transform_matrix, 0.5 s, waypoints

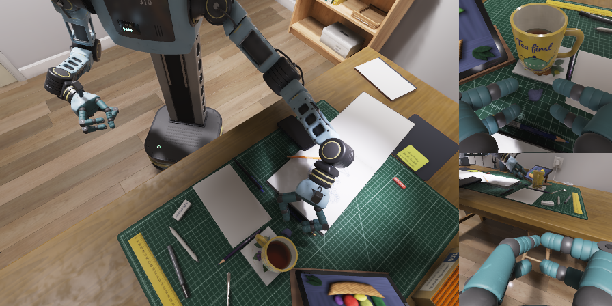R 400 -49 85, 45 86 -23, 89 -43 13, 0, tips 1 0 132, 19 13 106, -19 12 106, -19 -12 106. L 608 529 54, 74 -32 -59, -39 -92 0, 36, tips 19 26 110, 19 -26 110, -19 -25 110, -19 26 110. Camera 763 363 675, -49 -5 -87, -15 99 3
right matrix: -0.015 0.892 0.451 0.400 0.269 -0.431 0.861 -0.049 0.963 0.134 -0.234 0.085; gripper: 0.000; thumb: 0.001 0.000 0.132; index: 0.019 0.013 0.106; middle: -0.019 0.012 0.106; ring: -0.019 -0.012 0.106
left matrix: 0.545 -0.394 0.740 0.608 -0.233 -0.919 -0.318 0.529 0.805 0.001 -0.593 0.054; gripper: 0.036; thumb: 0.019 0.026 0.110; index: 0.019 -0.026 0.110; middle: -0.019 -0.025 0.110; ring: -0.019 0.026 0.110

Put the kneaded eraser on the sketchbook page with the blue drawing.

right matrix: -0.015 0.892 0.451 0.400 0.269 -0.431 0.861 -0.049 0.963 0.134 -0.234 0.084; thumb: 0.001 -0.001 0.132; middle: -0.019 0.013 0.106; ring: -0.019 -0.013 0.106
left matrix: 0.545 -0.394 0.740 0.639 -0.232 -0.919 -0.318 0.516 0.805 0.002 -0.593 0.024; gripper: 0.035; thumb: 0.019 0.027 0.110; index: 0.019 -0.027 0.110; middle: -0.019 -0.026 0.110
